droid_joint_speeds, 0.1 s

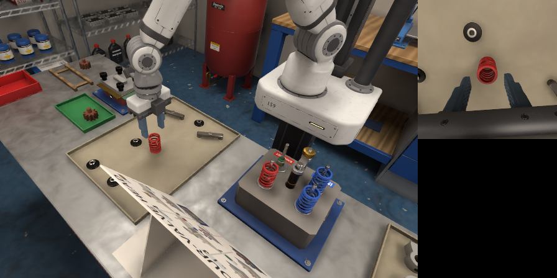R joints 29 38 109 0 33 62, 506 -245 92, 0 0 -100, -100 1 0, 50. Torso joints 544. Base. Camera 841 207 570, -59 -44 -68, -64 77 6

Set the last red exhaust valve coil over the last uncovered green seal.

[0.00, 0.06, -0.01, 0.00, -0.05, 0.00, 0.55, 0.000, 0.000, 0.000, 0.00]
